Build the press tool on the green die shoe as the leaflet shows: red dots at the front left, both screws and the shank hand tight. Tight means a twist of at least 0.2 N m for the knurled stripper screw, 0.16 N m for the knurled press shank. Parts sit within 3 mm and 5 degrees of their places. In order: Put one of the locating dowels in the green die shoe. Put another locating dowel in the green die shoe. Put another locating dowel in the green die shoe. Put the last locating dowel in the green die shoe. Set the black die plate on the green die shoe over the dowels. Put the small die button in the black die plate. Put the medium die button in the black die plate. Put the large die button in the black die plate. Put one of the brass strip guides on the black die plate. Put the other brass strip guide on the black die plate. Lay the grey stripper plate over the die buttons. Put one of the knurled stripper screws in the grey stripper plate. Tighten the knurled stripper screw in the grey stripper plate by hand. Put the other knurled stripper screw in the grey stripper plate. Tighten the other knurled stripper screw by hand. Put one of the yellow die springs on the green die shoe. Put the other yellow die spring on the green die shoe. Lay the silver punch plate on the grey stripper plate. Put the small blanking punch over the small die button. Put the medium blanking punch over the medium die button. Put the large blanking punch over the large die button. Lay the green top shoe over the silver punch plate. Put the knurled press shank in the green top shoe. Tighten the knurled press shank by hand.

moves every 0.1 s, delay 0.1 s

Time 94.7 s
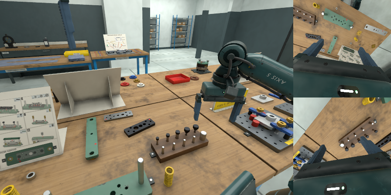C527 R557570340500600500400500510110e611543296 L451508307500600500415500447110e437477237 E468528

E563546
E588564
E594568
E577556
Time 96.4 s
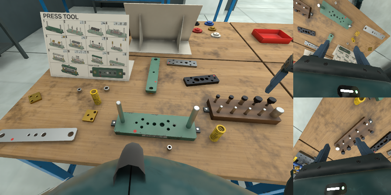C547 R595569310500600500422500562077e631533246 L486510328500600500403500477073e441469271 E495548

R463529524500510501460 L469539515500484500500e469511511
R463529525500510501500 L469539516500483500500e470514512
R464527523500509501500 L469539517500483500500e472517512
R468525520501509501500 L469539516500484500500e472521513
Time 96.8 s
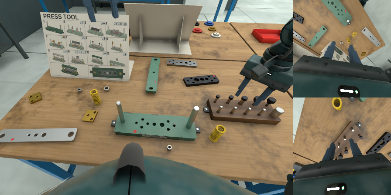C547 R578583322500600499433501574036e626529266 L472529336500600500413500451042e424476277 E495548

R478525514501506501500 L469539516500484500500e474520512
R488524508500503501500 L469538516500483500500e475522512
R495521504 L469538515500483500500e477522510
R499517501500501500500 L469539515500484500500e478525510
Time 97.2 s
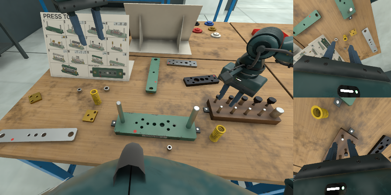C547 R571593326499600499438500578032e623531273 L458545343500600499428500431042e413486283 E495548

R500509500 L469539516500484501500e480526510
L469540516501483501500e481528510
L469539516501483500500
L469539516500484500500e485527507
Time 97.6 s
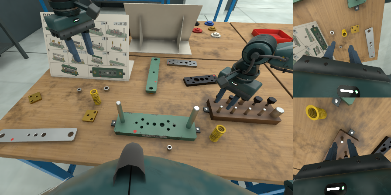C547 R571595326500600499438500579032e622531274 L445563350500600500447500415042e405497287 E495548

L469538516500484500500e487528508
L468540516500484500500
L468540516501484501500e492527507
L469539516501483501500e493530507
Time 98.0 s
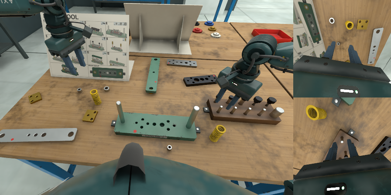C547 R571595326500600499438500579032e622531274 L431580357500600499469499405042e401509290 E495548

L471538515500484500500
L474539513500486500500
L483540509501491500500
L492539504501496500500
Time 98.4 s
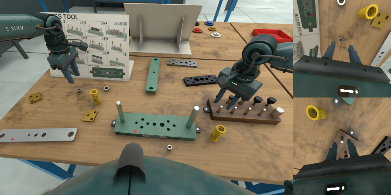C547 R571595326500600499438500579032e623531274 L421594362500600499488499401042e400519293 E495548

L497531501
L500519500
L501509500
hold
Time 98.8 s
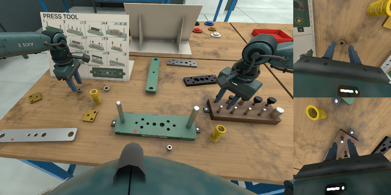C547 R571595326500600499438500579032e622531274 L420606363500600500490500401042e401526294 E495548

hold
hold
R501508500
R501515501501500500500
R501517500
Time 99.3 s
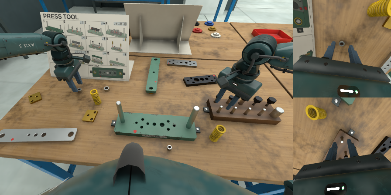C547 R572597326500600499438500579032e622532274 L420606363500600500490500401042e401526295 E495548

R500514500
R500508500
R500503500
hold
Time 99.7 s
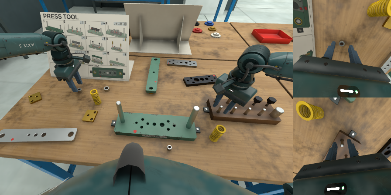C547 R572602327500600500438500579032e622533274 L420606363500600500489500401042e401526295 E495548

R500500500500500500468
hold
hold
hold
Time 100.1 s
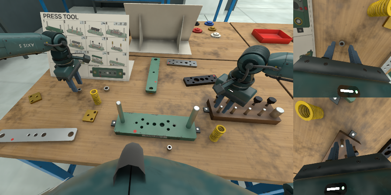C547 R572602327500600500438500579018e622533274 L420606363500600500490500401042e401526295 E495548

hold
hold
hold
hold
R500493500
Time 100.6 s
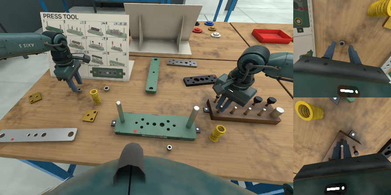C547 R572602327500600500438500579008e622533274 L420606363500600500490500401042e401526295 E495548

R500485500
R500476500
R498473499
R490479499
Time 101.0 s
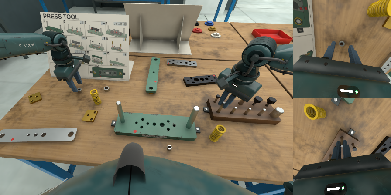C547 R571595327500600500438499579008e623532273 L420606363500600500490500401042e401526295 E495548

R480488498
R466494497
R455497495e480494529
R448498494e475492533
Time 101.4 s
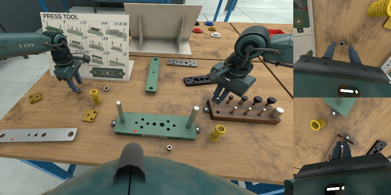C547 R560590326500600500438500579008e620530278 L420606363500600500489500401042e401526295 E495548

R446497494e469493535
R445498494e465496535
R445497494e462495533
R445498494
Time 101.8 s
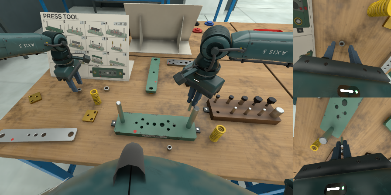C547 R534589324500600500438500579008e602527297 L420606363500600500490500401042e401526295 E495548

R446498494
R445497494499500501500
R447497494
R451498495
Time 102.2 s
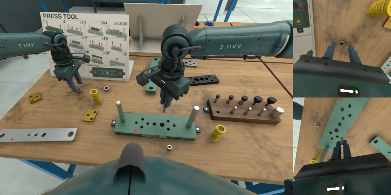C547 R511587322500600499438501579008e583526308 L420606363500600500490500401042e401526295 E495548

R458500496
R471507497
R485514498e483504504
R494517499
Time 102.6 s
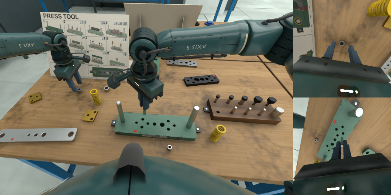C547 R497590321501600500438501579008e570527312 L420606363500600500490500401042e401526295 E495548

R498515500
R500509500
hold
hold
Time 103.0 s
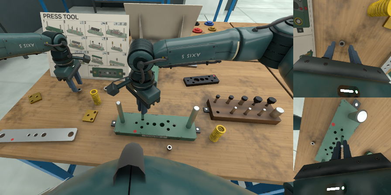C547 R497595321500600500438500579008e570529313 L420606363500600500490500401042e401526295 E495548

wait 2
R500503501
R500507502
R500510502
R500510501
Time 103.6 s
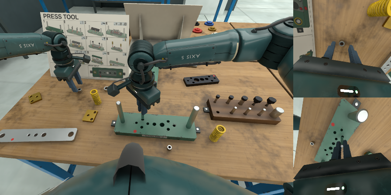C547 R497597321500600500438500579008e569530313 L420606363500600500489500401042e401526295 E495548

R500510500
R500509500
R500509500
R500508500
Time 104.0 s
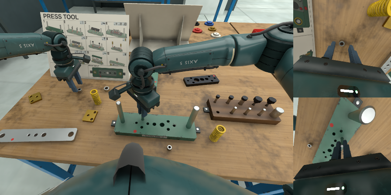C547 R497600322500600500438500579008e569532313 L420606363500600500489500401042e401526295 E495548

hold
hold
hold
R501503500500500500512
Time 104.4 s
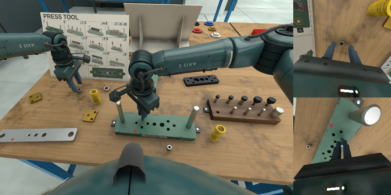C547 R497602322500600500438500579008e569533313 L420606363500600500490500401042e401526295 E495548

hold
R500501500
hold
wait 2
R500492500
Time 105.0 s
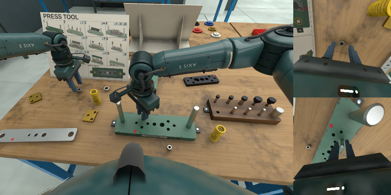C547 R497603321500600500438500579020e569533313 L420606363500600500489500401042e401526295 E495548

R500484501500500500512
R502478501
R504475501
R514481505
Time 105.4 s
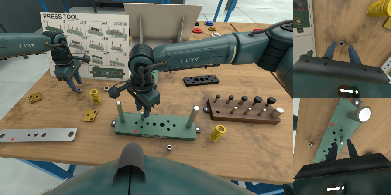C547 R498595322500600500438500579032e571529312 L420606363500600500490500401042e401526295 E495548

R525491509
R538497514
R547498517
R551498518500500499500
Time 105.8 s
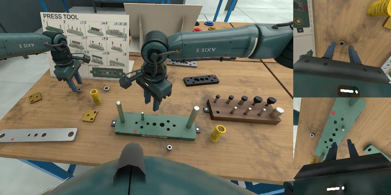C547 R510591326500600500438500579032e584528308 L420606363500600500490500401042e401526295 E495548

R552498517e540497480
R553498514e540498477
R553497510e538500475
R554497506e535500473
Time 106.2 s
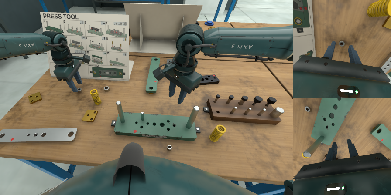C547 R533590332500600500438500579032e601528298 L420606363500600500490500401042e401526295 E495548

R555498503e534500470
R555498498
R554497494
R553497492
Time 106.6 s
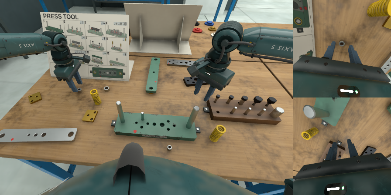C547 R554589332500600499438500579032e613528287 L420606363500600500489500401042e401526294 E495548

R552497490
R549498490
R542499491
R529506494500500499500
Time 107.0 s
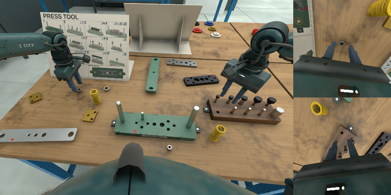C547 R578588327499600500438500579032e625531268 L420606363500600500489500401042e401526295 E495548

R517514497
R507517499
R502516500
R500510500
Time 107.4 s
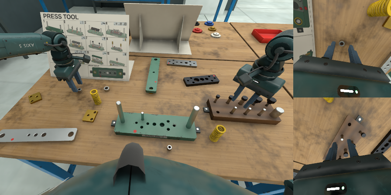C547 R585594325500600499438501579032e627532265 L420606363500600500490500401042e401526295 E495548

hold
hold
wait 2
R499503500
R499507499
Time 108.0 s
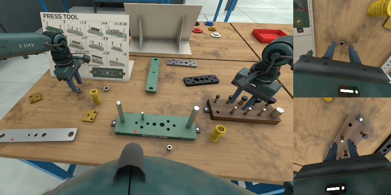C547 R585595325500600500438500579032e627533265 L420606363500600500490500401042e401526295 E495548

R499513499
R499516500
R500513500
R500508500
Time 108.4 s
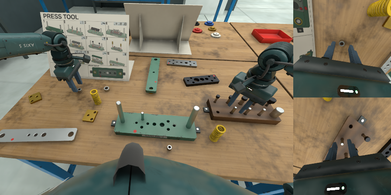C547 R584601325500600499438501579032e626534265 L420606363500600500490500401042e401526295 E495548

hold
R500501500
R500500500500500500468
hold
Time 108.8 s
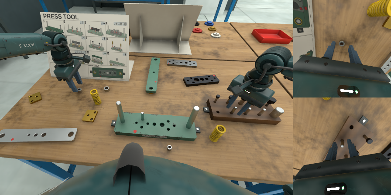C547 R584602325500600499438501579032e626534266 L420606363500600500489500401042e401526295 E495548

hold
hold
hold
hold
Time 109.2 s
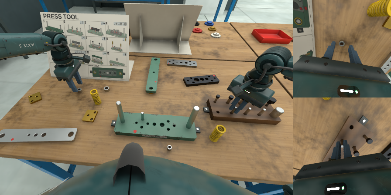C547 R584602325500600499438501579009e626534266 L420606363500600500489500401042e401526295 E495548

hold
hold
R500493500
R500486500
R500478500
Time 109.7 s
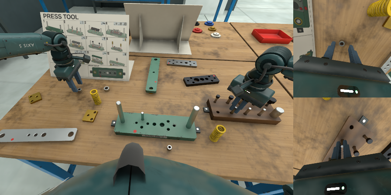C547 R584600325500600500438501579008e627534265 L420606363500600500490500401042e401526295 E495548

R499474501
R492478501e498492503
R483487502
R471493503
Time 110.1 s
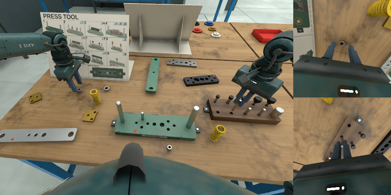C547 R582591325500600500438500579008e626531267 L420606363500600500490500401042e401526295 E495548

R460497504
R452498505
R448498506e477493536
R448498504e473491536
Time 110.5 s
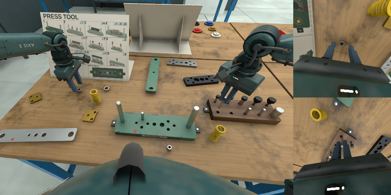C547 R564589328501600499438501579008e618529281 L420606363500600500490500401042e401526295 E495548

R448498501
R448498497
R448498494
R449498491
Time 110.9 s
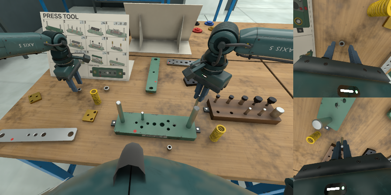C547 R542588328501600500438501579009e604526296 L420606363500600500490500401042e401526295 E495548

R449498488
R450498484
R451498481e463494520
R452498478
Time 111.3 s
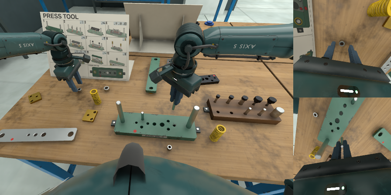C547 R520587323501600500438501579009e588525306 L420606363500600500489500401042e401526295 E495548

R454498478
R459498481
R466500484
R478508489
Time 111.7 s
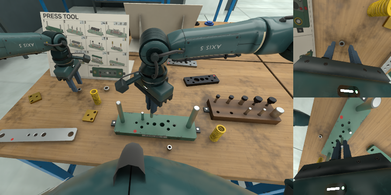C547 R500587315502600500438501579009e572524312 L420606363500600500490500401042e401526295 E495548

R488515494
R495517498
R499514500
R500508500
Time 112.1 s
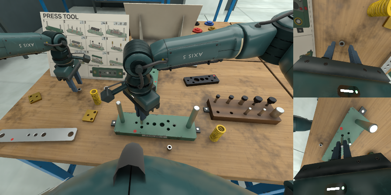C547 R496593313501600500438501579009e568528313 L420606363500600500489500401042e401526295 E495548

R500503500
hold
hold
hold
R500503500
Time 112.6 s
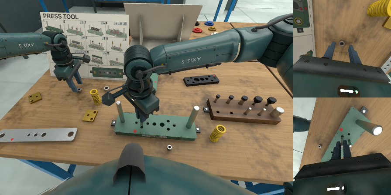C547 R496594313501600500438501579009e568528313 L420606363500600500489500401042e401526295 E495548

R499507500
R499510500
R500510501
R500509500
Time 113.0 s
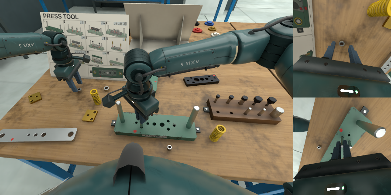C547 R495598313501600500438501579009e568530313 L420606363500600500490500401042e401526295 E495548

R500509500
R500509500
R500508500
hold
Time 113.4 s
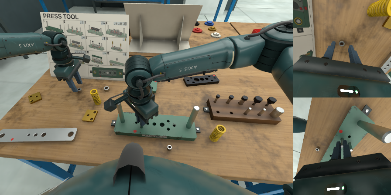C547 R496601313502600500438501579009e567532313 L420606363500600500490500401042e401526295 E495548

R500502500
hold
hold
R500502500500500500511
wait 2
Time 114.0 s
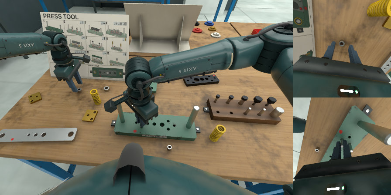C547 R496602313502600500438501579013e567532313 L420606363500600500490500401042e401526295 E495548

hold
hold
hold
R500494500
R500486500500500500512
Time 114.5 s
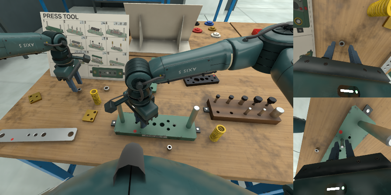C547 R496602313502600500438501579020e567532313 L420606363500600500489500401042e401526295 E495548

R501479500
R503475501
R511481504e511488497
R520490508e521491495
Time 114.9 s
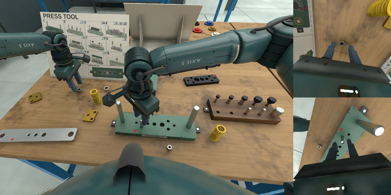C547 R496593313501600500438500579032e570527312 L420606363500600500490500401042e401526295 E495548

R532496513
R542498517
R547498518
R548498519
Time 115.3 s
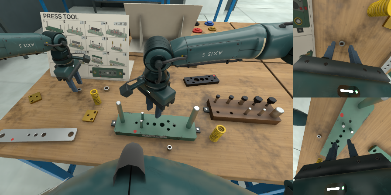C547 R512591319501600500438501579032e586526307 L420606363500600500490500401042e401526295 E495548

R549498518
R550498516
R550499513
R550499512e535498472
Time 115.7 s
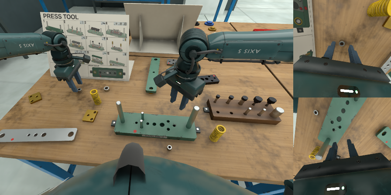C547 R533590325501600500438500579032e603528297 L420606363500600500489500401042e401526295 E495548

R551498509
R551497506
R552498503
R552498501
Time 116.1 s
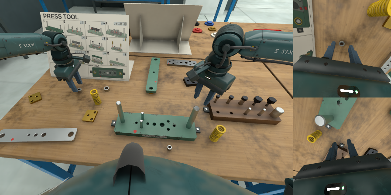C547 R555589328500600500438500579032e616528283 L420606363500600500489500401042e401526295 E495548

R551498498
R551498496
R552498495
R550498495
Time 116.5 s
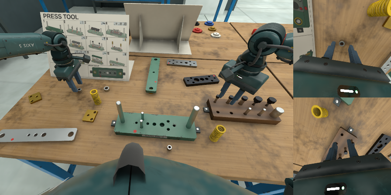C547 R577588326500600500438500579032e626531267 L420606363500600500490500401042e401526295 E495548

R544499495
R537501496
R524507498
R513514499
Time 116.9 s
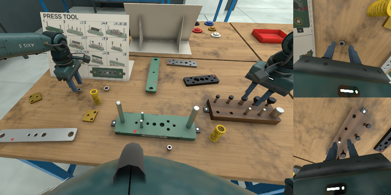C547 R595589324500600500438500579032e629532257 L420606363500600500490500401042e401526295 E495548

R505517500
R502516500
R500509500
hold
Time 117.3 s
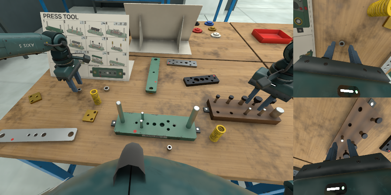C547 R598595323500600499438501579032e629533257 L420606363500600500490500401042e401526295 E495548

hold
hold
hold
R499508500
R499515501
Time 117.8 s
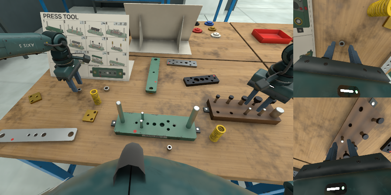C547 R597595323500600499438501579032e629533257 L420606363500600500490500401042e401526295 E495548

R500517500500500501500
R500514500
R500508500
hold
